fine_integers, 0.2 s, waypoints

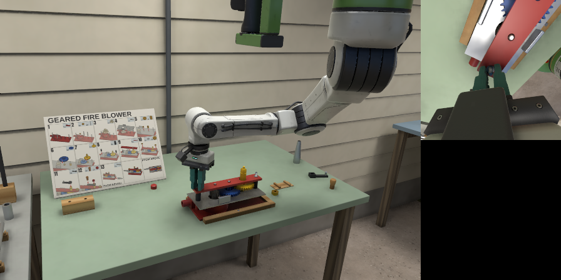R 736 176 103, 0 0 -100, -75 -66 0, 15. Base. Camera -155 572 609, 85 -41 -33, -43 -90 4
73555,17643,10272,28571,-12975,53,1453,0,0,0

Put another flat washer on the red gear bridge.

73571,17648,10315,28575,-12972,58,2953,-2,-6,0
